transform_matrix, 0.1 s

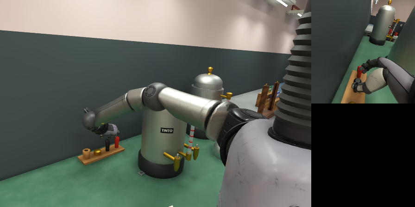R 563 -512 94, 40 -45 -80, -75 -66 0, 36, tips 13 15 105, 20 63 106, 6 64 105, -9 34 55. Base. Camera 194 276 525, 18 -94 -29, -97 -21 7
matrix: 0.528 -0.750 0.398 0.563 -0.600 -0.661 -0.451 -0.512 0.602 0.000 -0.799 0.094; gripper: 0.036; thumb: 0.013 0.015 0.105; index: 0.020 0.063 0.106; middle: 0.006 0.064 0.105; ring: -0.009 0.034 0.055
base: 0.000 0.000 0.000

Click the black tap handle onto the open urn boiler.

matrix: 0.529 -0.750 0.398 0.563 -0.599 -0.662 -0.451 -0.511 0.601 0.000 -0.799 0.075; gripper: 0.037; thumb: 0.013 0.014 0.105; index: 0.020 0.064 0.106; middle: 0.005 0.065 0.105
